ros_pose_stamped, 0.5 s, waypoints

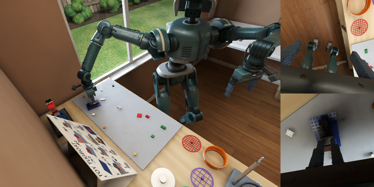R 40 -676 59, 0 0 -100, -98 -21 0, 16. L 475 21 310, 0 0 -100, 0 -100 0, 110. Base. Camera 851 -540 797, -71 18 -68, 28 96 -4
right_pose: {position: {x: 0.0397, y: -0.6757, z: 0.0592}, orientation: {x: -0.778, y: 0.628, z: 0.000, w: 0.000}}
right_gripper: {position: 0.0158}
left_pose: {position: {x: 0.4751, y: 0.0207, z: 0.3105}, orientation: {x: 1.000, y: 0.000, z: 0.000, w: 0.000}}
left_gripper: {position: 0.1100}
base: {forward: 0.0000, left: 0.0000, turn_left: 0.000}

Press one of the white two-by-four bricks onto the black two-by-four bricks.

right_pose: {position: {x: 0.0390, y: -0.6733, z: 0.0425}, orientation: {x: -0.778, y: 0.628, z: 0.004, w: 0.000}}
right_gripper: {position: 0.0157}
base: {forward: 0.0000, left: -0.0001, turn_left: 0.000}
